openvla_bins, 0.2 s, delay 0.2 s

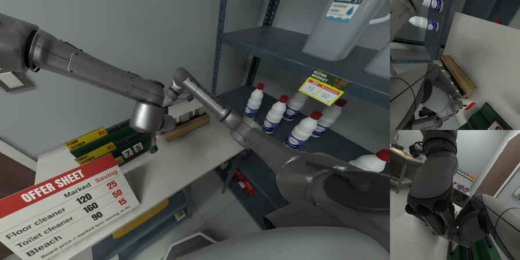R -172 -9 625, -19 86 48, -80 15 -58, 0, tips 17 40 134, 18 60 136, 7 49 68, -12 47 60. L -156 10 613, -54 25 80, -77 24 -59, 0, tips 17 -40 134, 18 -55 136, 7 -47 73, -11 -44 64. Base. Camera 656, 0 -68 -73

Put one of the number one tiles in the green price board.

134 116 132 127 136 133 17 127 123 128 127 134 127 128 129 130 128 127 131 125 133 130 128 128 128 0 128 128 128 128 128 128 128 128 127 128 128 127 128 128 128
